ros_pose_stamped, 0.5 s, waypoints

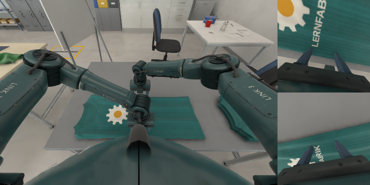R 523 -8 852, 0 -1 -100, -1 -100 1, 72. L 316 -10 851, 0 -1 -100, 0 -100 1, 72. Base. Head 0 49. Camera 108 0 1361, 66 0 -75, 0 -100 0
right_pose: {position: {x: 0.5235, y: -0.0080, z: 0.8520}, orientation: {x: 1.000, y: -0.005, z: -0.001, w: 0.003}}
right_gripper: {position: 0.0715}
left_pose: {position: {x: 0.3164, y: -0.0099, z: 0.8509}, orientation: {x: 1.000, y: -0.002, z: 0.001, w: 0.003}}
left_gripper: {position: 0.0718}
base: {forward: 0.0000, left: 0.0000, turn_left: 0.000}
head: {pan: 0.001, tilt: 0.849}

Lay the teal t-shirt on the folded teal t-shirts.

right_pose: {position: {x: 0.5225, y: -0.0058, z: 0.8193}, orientation: {x: 1.000, y: -0.005, z: 0.000, w: 0.003}}
left_pose: {position: {x: 0.3159, y: -0.0108, z: 0.8188}, orientation: {x: 1.000, y: -0.002, z: 0.002, w: 0.003}}
base: {forward: -0.0002, left: -0.0001, turn_left: 0.000}
